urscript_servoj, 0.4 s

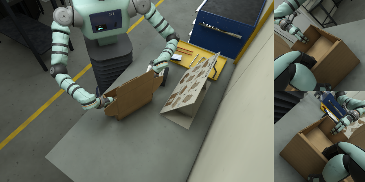R joints 48 30 -33 71 118 -103 -44, 494 -114 871, -2 6 -100, -27 96 6, 25, tips 12 20 105, 18 58 105, 3 59 105. L joints 30 44 -34 107 92 -75 -11, 427 126 871, 2 -6 -100, -27 96 -7, 26, tips 13 -20 104, 18 -58 105, 3 -58 105. Torso joints 289. Base. Camera 1044 -139 1773, -55 19 -81, 33 95 1
servoj([0.8455, 0.5198, -0.5784, 1.2319, 2.0619, -1.7927, -0.7605]) # right
rq_move(174) # right
set_thumb([0.012, 0.020, 0.105]) # right
set_index([0.018, 0.058, 0.105]) # right
set_middle([0.003, 0.059, 0.105]) # right
servoj([0.5269, 0.7614, -0.5966, 1.8619, 1.6041, -1.3029, -0.1912]) # left
rq_move(173) # left
set_thumb([0.013, -0.020, 0.104]) # left
set_index([0.018, -0.058, 0.105]) # left
set_middle([0.003, -0.058, 0.105]) # left
set_torso([0.289])
set_base([0.000, 0.000, 0.0000])

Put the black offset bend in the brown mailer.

servoj([0.8956, 0.6180, -0.5655, 1.3680, 2.1783, -1.8308, -0.5956]) # right
servoj([0.5987, 0.8532, -0.5398, 1.9577, 1.7405, -1.3823, -0.0734]) # left
rq_move(175) # left
set_base([0.000, 0.000, -0.0001])
